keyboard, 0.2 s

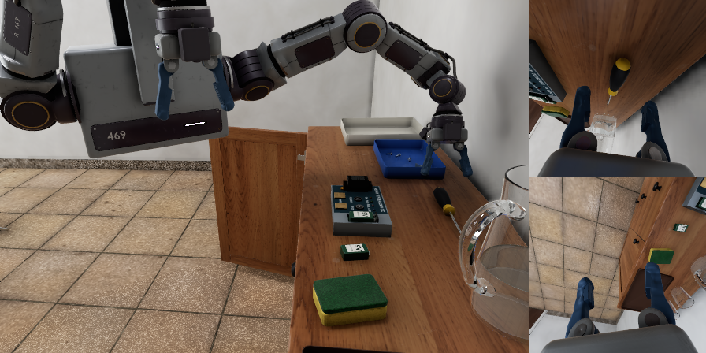R -97 110 487, 0 100 0, 92 0 40, 72. L 388 336 751, -8 88 -46, 99 0 -17, 72. Base. Camera 1209, -2 41 91, 100 4 0

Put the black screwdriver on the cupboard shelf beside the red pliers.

L> a1 f10 s6 x7
